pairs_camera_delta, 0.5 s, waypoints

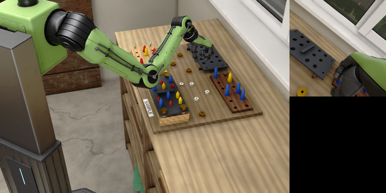R 251 -169 1772, 3 80 60, 95 -20 23, 23, tips 15 28 124, 23 66 125, 6 65 125, -10 40 66. Base. Camera 1060, -4 -80 -60

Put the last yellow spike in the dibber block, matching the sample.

position x=+121 y=+36 z=-37 rotation rx=+0.2 ry=+10.7 rz=+7.4 grip=-1 thumb thumb_x=+0 thumb_y=+0 thumb_z=+0 index index_x=+0 index_y=+0 index_z=+0 middle middle_x=+0 middle_y=-1 middle_z=+0 ring ring_x=+0 ring_y=+0 ring_z=+0 | base forward=+0 left=+0 turn_left=+0.0
